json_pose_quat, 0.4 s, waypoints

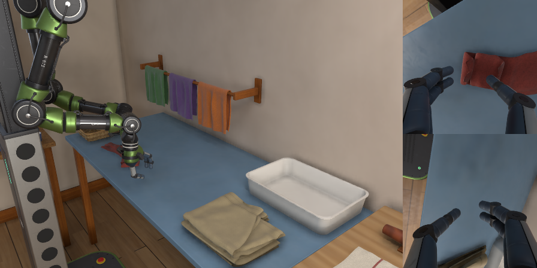R 283 -243 122, 48 20 -85, 78 34 52, 34, tips 0 -26 146, 12 25 146, -12 25 146. L 350 71 57, -7 -11 -99, 45 88 -13, 59, tips 0 39 145, 12 -38 147, -12 -37 146. Base. Camera -291 -1441 811, 54 75 -38, 80 -59 -3
{"right": {"position": [0.283, -0.243, 0.122], "rotation": [0.151, 0.530, 0.804, 0.223], "gripper": 0.034, "thumb": [0.000, -0.026, 0.146], "index": [0.012, 0.025, 0.146], "middle": [-0.012, 0.025, 0.146]}, "left": {"position": [0.350, 0.071, 0.057], "rotation": [0.021, -0.233, -0.970, 0.064], "gripper": 0.059, "thumb": [0.000, 0.039, 0.145], "index": [0.012, -0.038, 0.147], "middle": [-0.012, -0.037, 0.146]}, "base": [0.000, 0.000, 0.000]}

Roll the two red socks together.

{"right": {"position": [0.283, -0.244, 0.122], "index": [0.012, 0.025, 0.147]}, "left": {"position": [0.342, 0.052, 0.047], "rotation": [-0.013, -0.225, -0.972, -0.066], "gripper": 0.060, "thumb": [0.000, 0.039, 0.146], "index": [0.012, -0.037, 0.147], "middle": [-0.012, -0.037, 0.147]}}
